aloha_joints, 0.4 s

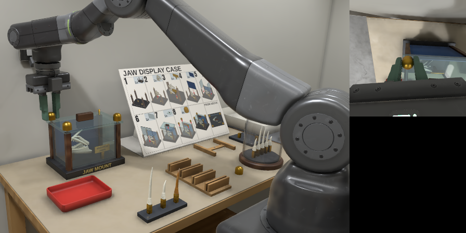R joints -19 68 31 0 81 10, 772 171 153, 0 -1 -100, 15 -99 1, 24. Torso joints 494. Base. Camera -178 545 436, 72 -64 -27, -66 -75 4
[-0.326, 1.182, 0.545, -0.005, 1.413, 0.180, 0.21, 0.494, 0.000, 0.000, 0.000]

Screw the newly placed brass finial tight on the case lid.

[-0.327, 1.180, 0.549, -0.004, 1.415, 1.076, 0.14, 0.494, 0.000, 0.000, 0.000]
